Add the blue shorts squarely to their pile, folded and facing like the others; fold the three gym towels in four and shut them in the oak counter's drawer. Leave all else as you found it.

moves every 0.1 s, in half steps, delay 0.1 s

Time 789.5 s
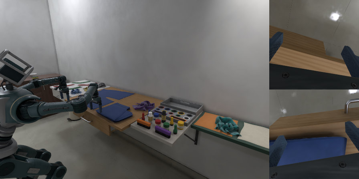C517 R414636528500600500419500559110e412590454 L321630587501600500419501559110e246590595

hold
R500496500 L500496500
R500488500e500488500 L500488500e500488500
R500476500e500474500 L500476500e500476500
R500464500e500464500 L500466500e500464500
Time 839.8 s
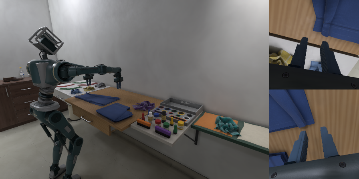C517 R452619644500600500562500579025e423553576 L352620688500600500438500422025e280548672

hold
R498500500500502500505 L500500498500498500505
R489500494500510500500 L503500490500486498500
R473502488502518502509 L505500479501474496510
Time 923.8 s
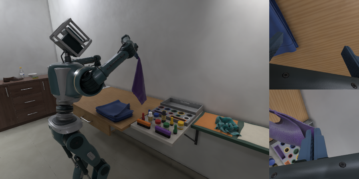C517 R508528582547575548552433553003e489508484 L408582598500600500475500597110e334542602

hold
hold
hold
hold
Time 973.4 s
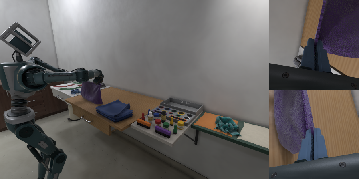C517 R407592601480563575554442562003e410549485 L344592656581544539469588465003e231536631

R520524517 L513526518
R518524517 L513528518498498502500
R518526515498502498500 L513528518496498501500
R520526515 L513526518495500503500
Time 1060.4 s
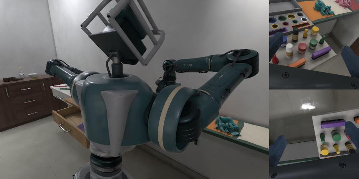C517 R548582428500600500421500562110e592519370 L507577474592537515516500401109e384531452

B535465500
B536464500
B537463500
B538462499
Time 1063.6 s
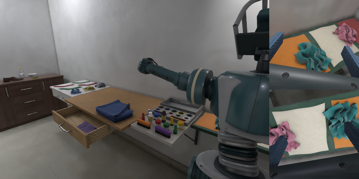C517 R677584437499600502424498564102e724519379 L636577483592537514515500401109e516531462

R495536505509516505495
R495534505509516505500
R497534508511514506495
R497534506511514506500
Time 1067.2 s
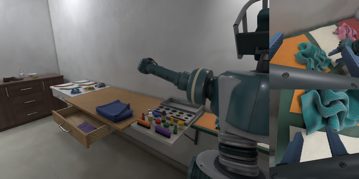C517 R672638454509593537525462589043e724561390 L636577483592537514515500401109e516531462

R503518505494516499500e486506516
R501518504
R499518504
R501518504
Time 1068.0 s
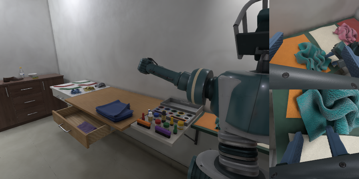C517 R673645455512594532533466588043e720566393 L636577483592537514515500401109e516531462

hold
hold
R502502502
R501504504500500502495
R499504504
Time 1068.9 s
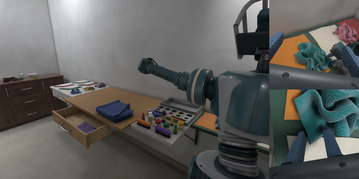C517 R673647456512594532533466588027e719567393 L636577483592537514515500401109e516531462

R500504500500500500493
R500504500
R500504502500500500494
hold
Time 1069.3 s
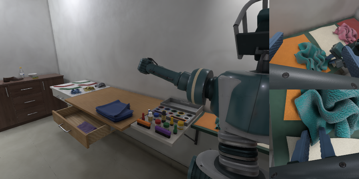C517 R673648456512594532533466588015e719567393 L636577483592537514515500401109e516531462

R500502500
R500502500500500500495
hold
hold
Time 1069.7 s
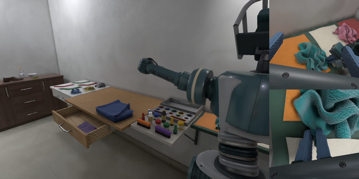C517 R673648456512594532533466588009e719568394 L636577483592537514515500401109e516531462

R500500500500500500495
R500500500500500500495
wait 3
R500502500500500500490
hold
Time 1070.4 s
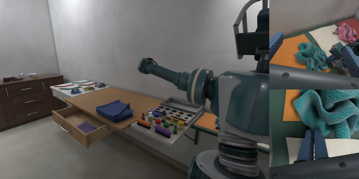C517 R673648456512594532533466588004e719568394 L636577483592537514515500401109e516531462

hold
hold
hold
R499484504
R499468508502500498500
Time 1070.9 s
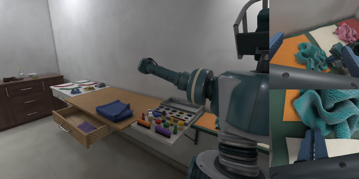C517 R673648457512594532533466588004e719568394 L636577483592537514515500401109e516531462

R501458510507500497500
R501458510507500497500
R501456510506502499500
R499456510504502499500
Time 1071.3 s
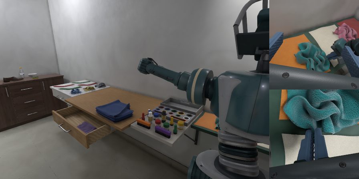C517 R673639459513593536532462587004e720564394 L636577483592537514515500401109e516531462

R498454512505500497500
R496454512507498497500
R498452512508498497500
R498450512510498497500
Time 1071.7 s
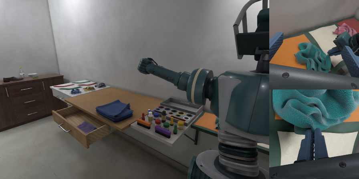C517 R672629461515591539531458585004e720559394 L636577483592537514515500401109e516531462

R498448512513496496500
R498446514513496496500e504464499
R498446516510496497500e500466500
R496444516510496497500
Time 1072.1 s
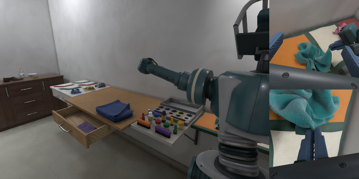C517 R672617464516587547528450582004e721552394 L636577483592537514515500401109e516531462

R496444514513496496500
R496442514513496496500
R496440514511496496500
R498440514510496497500
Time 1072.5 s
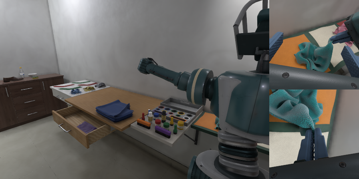C517 R671605467516582555524443578004e721546393 L636577483592537514515500401109e516531462

R498440512512496498500
R499440510513496496500
R497440510511496496500
R497440510511496496500
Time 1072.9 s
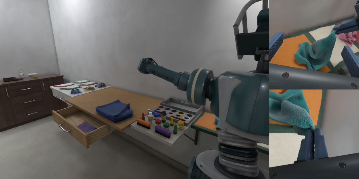C517 R671592469517577562520436574004e722540392 L636577483592537514515500401109e516531462

R499440508512496498500
R499440504512496498500
R499440504510496497500
R500442502511498496500e500468488
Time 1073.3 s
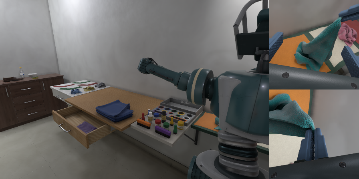C517 R670581471516572568517430570004e722535390 L636577483592537514515500401109e516531462

R502442502510500497500e500468488
R500442502510500497500e500472488
R500440502512498498500
R500440502512498498500
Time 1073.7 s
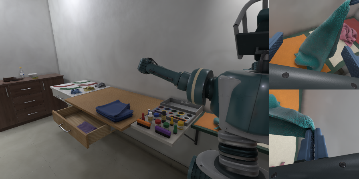C517 R670566471517565574515424564004e722528387 L636577483592537514515500401109e516531462

R502440500510498497500
R502440500510498497500
R502440500512500498500
R502440500512500498500
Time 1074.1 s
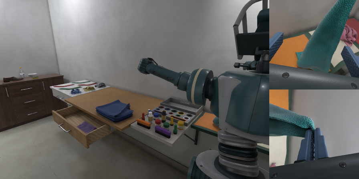C517 R671553471517559579513419557004e722524384 L636577483592537514515500401109e516531462

R500440500510498497500
R502440500510498497500
R502440498512498498500
R502440498512498498500
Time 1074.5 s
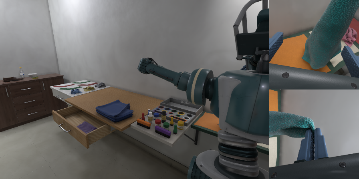C517 R671542471517553583511415552004e722520382 L636577483592537514515500401109e516531462

R502440498510498497500
R503438496510500497500e496474483
R503438496512500498500
R503440494512498498500
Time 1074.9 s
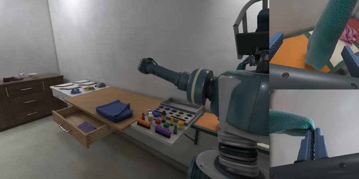C517 R672527470517545588509411544004e721515379 L636577483592537514515500401109e516531462

R505440495510498497500
R505442495510498499500
R503464496
hold
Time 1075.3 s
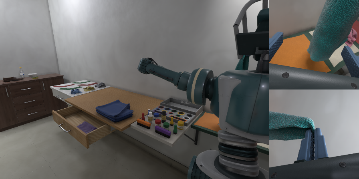C517 R673515469516538591507408538004e721512375 L636577483592537514515500401109e516531462

hold
hold
R500500500
hold
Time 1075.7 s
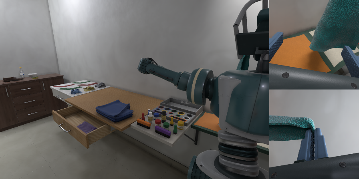C517 R673515469516538591507408537004e721511375 L636577483592537514515500401109e516531462

hold
hold
hold
hold
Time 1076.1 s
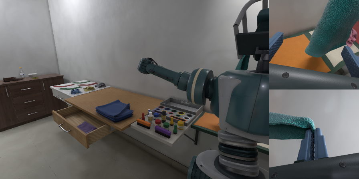C517 R673515469516538591507408538004e721511375 L636577483592537514515500401109e516531462

hold
hold
hold
hold
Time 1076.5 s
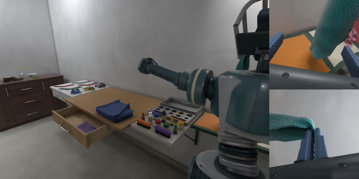C517 R673515469516538591507408538004e721511375 L636577483592537514515500401109e516531462

hold
hold
hold
hold
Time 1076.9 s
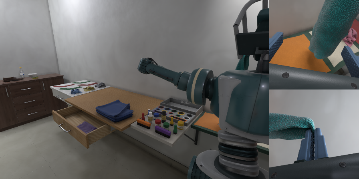C517 R673515469516538591507408538004e721511375 L636577483592537514515500401109e516531462

hold
hold
hold
hold
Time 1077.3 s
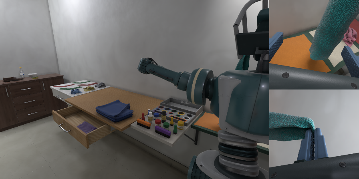C517 R673515469516538591507408538004e721511375 L636577483592537514515500401109e516531462

hold
hold
hold
hold
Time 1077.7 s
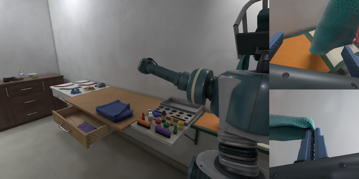C517 R673515469516538591507408538004e721511375 L636577483592537514515500401109e516531462

hold
hold
hold
hold
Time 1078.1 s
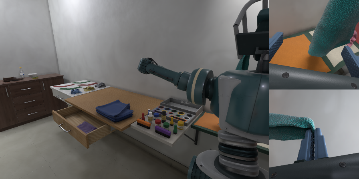C517 R673515469516538591507408538004e721511375 L636577483592537514515500401109e516531462

hold
hold
hold
hold
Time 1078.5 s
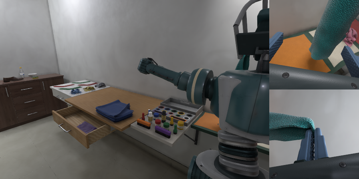C517 R673515469516538591507408538004e721511375 L636577483592537514515500401109e516531462

hold
hold
hold
hold
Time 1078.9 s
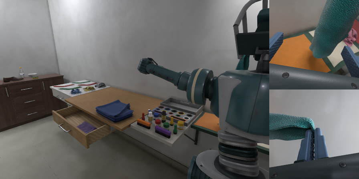C517 R673515469516538591507408538004e721511375 L636577483592537514515500401109e516531462

hold
R508494497505510509500
R517490494509518520500
R519488493511520524500
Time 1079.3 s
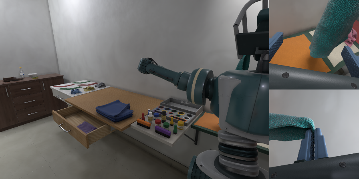C517 R673514469518538591511407536004e721511375 L636577483592537514515500401109e516531462

R519488493508520525500
R521488493508522525500
R521490495508522525500
R519490495509522524500
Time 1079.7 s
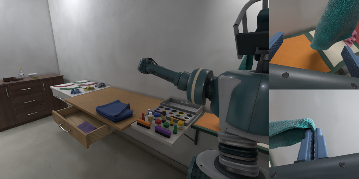C517 R678511467526535590535410525004e721512375 L636577483592537514515500401109e516531462

R519490493509522524500
R519488493510522526500
R519490493510520526500
R519490493508520525500
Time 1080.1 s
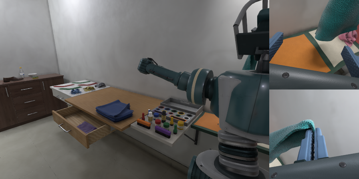C517 R682509466534535587554417512004e721511375 L636577483592537514515500401109e516531462

R521490493508522525500
R519490493509522524500
R519490493509522524500
R519490493509520524500
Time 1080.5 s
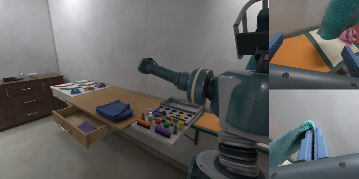C517 R687507464541536584569428497004e721511375 L636577483592537514515500401109e516531462

R520490491508520525500e497494495
R520492491510522526500
R519490493511522524500
R519490493509520524500
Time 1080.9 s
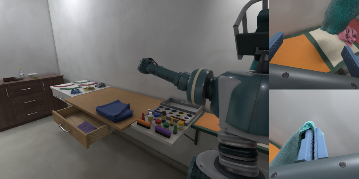C517 R691505462547539579579442481004e720510375 L636577483592537514515500401109e516531462

R519492493508520525500
R517492492508522525500
R518492490509522524500
R518490490509520524500
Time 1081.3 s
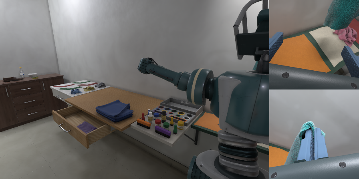C517 R695503461551543574584459465004e719510376 L636577483592537514515500401109e516531462

R519492493511520524500
R519492493510522526500
R517492492508522525500
R517490492509522524500e495486493
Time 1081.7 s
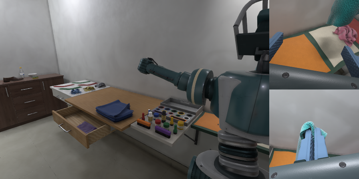C517 R699502459554548569584478450004e719510376 L636577483592537514515500401109e516531462

R517490492509520524500e494480485
R518490490509520524500e496484487
R515494492509520524500e495488491
R509496495506512515500e497490493
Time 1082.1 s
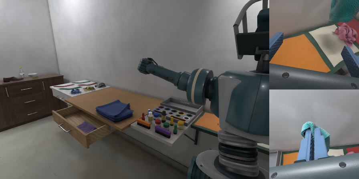C517 R703500457555553564577495437004e717506375 L636577483592537514515500401109e516531462

hold
hold
hold
hold
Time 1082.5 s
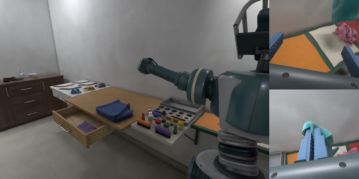C517 R703499457555555563575500434004e717505374 L636577483592537514515500401109e516531462

B496503500
B489508500
B481514500
B473520500
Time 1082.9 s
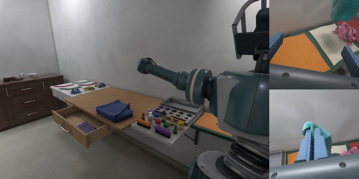C517 R701500456555555563575500434004e715505373 L633577482592537514515500401109e514531462

R496498499 B466525501
B460529501
B456532500
B454534500
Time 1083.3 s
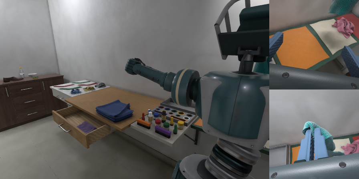C517 R681499452555555563575500434004e698505370 L614577478592537514515500401109e497531458

B452535501
B452535501
B452535500
B455533500
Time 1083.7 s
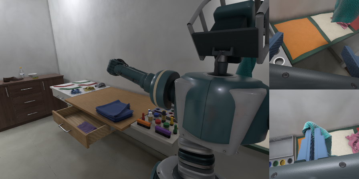C517 R656499447555555563576500434004e673505365 L589577473592537514515500401109e472531452

B459530500
B464526501
B470522501
B477517500
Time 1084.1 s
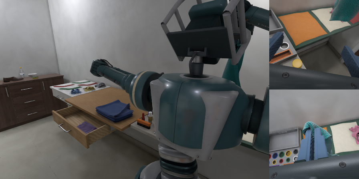C517 R635499442555555563576499435004e651505360 L567577468592537514515500401109e450531447

B484512500
hold
B498502500
B497504500
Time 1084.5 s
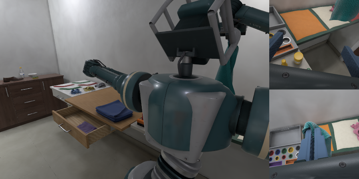C517 R627499441555555563576499435004e642505358 L560577466592537514516500401109e441531445

B492509500
B488513500
B485517500
B482521500
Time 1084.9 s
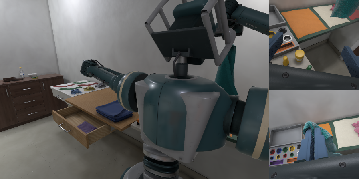C517 R622499441555555563576500435004e638505358 L555577467592537514515500401109e436531445

B479524500
B477527500
B475530500
B472533500
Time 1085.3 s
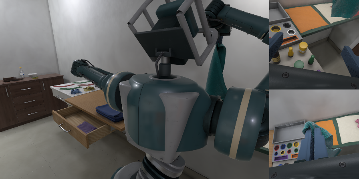C517 R608499441555555563576500435004e625505358 L541577467592537514515500401109e423531446

B470535500
B469536500
B469537500
B468538500
